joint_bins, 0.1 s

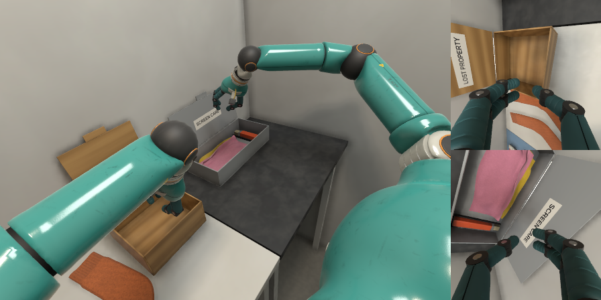R joints 140 64 -92 82 85 -69 6, 714 -181 1027, 61 2 -79, 56 70 44, 22, tips 0 -20 145, 12 19 146, -12 19 147. L joints 149 87 -91 130 -89 87 -95, 485 220 1003, 50 10 -86, -84 -16 -51, 20, tips 0 19 146, 12 -18 147, -12 -18 147. Torso joints 343. Base. Camera 80 318 1392, 65 -49 -57, -66 -75 -11

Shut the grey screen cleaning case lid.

126 126 130 127 124 133 143 45 128 128 128 128 128 128 128 128 128 128 128 128 128 128 128 128 40 128 128 128 128 128 128 128 128 128 128 128 128 128
